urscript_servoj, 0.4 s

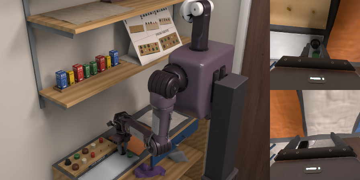R joints -7 -8 20 104 -45 -97 24, 392 -265 922, 0 0 -100, 0 -100 0, 110. L joints 1 0 -20 83 -1 -84 21, 429 94 850, 0 0 -100, 0 -100 0, 36. Torso joints 916. Base. Camera -575 1154 1966, 58 -68 -45, -76 -64 -1
servoj([-0.1141, -0.1340, 0.3530, 1.8103, -0.7858, -1.6908, 0.4149]) # right
rq_move(0) # right
servoj([0.0099, -0.0022, -0.3472, 1.4555, -0.0239, -1.4620, 0.3751]) # left
rq_move(172) # left
set_torso([0.916])
set_base([0.000, 0.000, 0.0000])

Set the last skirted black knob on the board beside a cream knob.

servoj([0.0106, -0.0022, -0.3466, 1.4556, -0.0241, -1.4638, 0.3748]) # left
rq_move(255) # left
set_base([0.000, 0.000, 0.0001])
